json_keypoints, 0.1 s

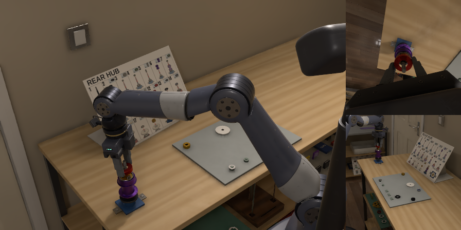R 510 319 154, -7 -5 -100, 58 -81 0, 47. Base. Camera -348 741 938, 69 -49 -54, -60 -80 -4
{"arm": {"points": [518.4, 324.8, 274.0, 490.9, 345.8, 154.4, 529.7, 291.7, 154.5]}, "base": [0.0, 0.0, 0.000]}

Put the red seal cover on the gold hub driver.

{"arm": {"points": [520.8, 325.8, 262.8, 494.4, 342.0, 143.5, 527.5, 295.9, 143.4]}, "base": [0.0, -0.1, 0.000]}
